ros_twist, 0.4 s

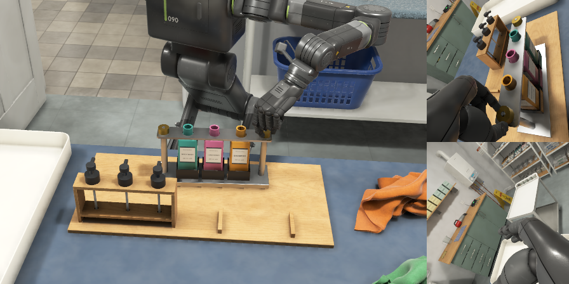R 498 -185 537, 83 53 -18, 50 -85 -17, 96, tips 15 -12 123, 21 106 124, 4 106 125, -13 107 122, -28 104 102. L 429 398 169, 1 1 -100, -82 57 0, 7, tips 14 -33 123, 15 -65 124, 7 -45 63, -10 -43 56, -22 -42 51. Base. Camera 1506 694 933, -75 -31 -59, -40 92 3

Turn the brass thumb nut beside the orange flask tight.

right_twist: {linear: {x: -0.001, y: -0.001, z: 0.000}, angular: {x: 0.00, y: 0.00, z: 0.00}}
right_gripper: {position: 0.096}
right_thumb: {thumb_x: 0.000, thumb_y: 0.000, thumb_z: 0.000}
right_index: {index_x: 0.000, index_y: 0.000, index_z: 0.000}
right_middle: {middle_x: 0.000, middle_y: 0.000, middle_z: 0.000}
right_ring: {ring_x: 0.000, ring_y: 0.000, ring_z: 0.000}
right_little: {little_x: 0.000, little_y: 0.000, little_z: 0.000}
left_twist: {linear: {x: 0.002, y: 0.009, z: 0.001}, angular: {x: 0.02, y: -0.01, z: 0.04}}
left_gripper: {position: 0.000}
left_thumb: {thumb_x: 0.000, thumb_y: 0.000, thumb_z: 0.000}
left_index: {index_x: 0.000, index_y: 0.000, index_z: 0.000}
left_middle: {middle_x: 0.000, middle_y: 0.000, middle_z: 0.000}
left_ring: {ring_x: 0.000, ring_y: 0.000, ring_z: 0.000}
left_little: {little_x: 0.000, little_y: 0.000, little_z: 0.000}
cmd_vel: {linear: {x: 0.000, y: 0.000}, angular: {z: 0.000}}
